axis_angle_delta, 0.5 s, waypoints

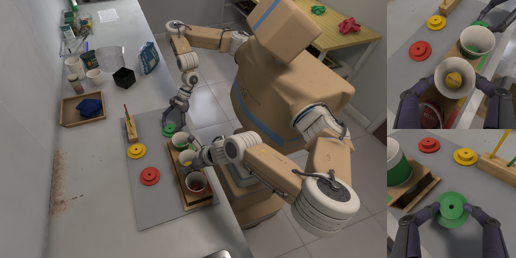R 425 -107 880, 56 38 -74, 56 -83 0, 44, tips 0 -30 146, 0 30 147. L 413 120 933, 33 -48 -81, -83 -56 0, 64, tips 0 47 146, 0 -34 146. Base. Camera 531 510 1614, -21 -60 -77, -94 33 0

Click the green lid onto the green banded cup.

right position: 0.0 0.0 0.0; gripper: 2.9; thumb: 0.0 0.6 -0.2; index: 0.0 -0.9 -0.2
left position: 0.2 0.0 0.2; rotation: -0.40 0.92 -0.03 0.8; gripper: 4.6; thumb: 0.0 -0.7 0.0; index: 0.0 1.0 -0.2
base: 0.0 0.0 0.0
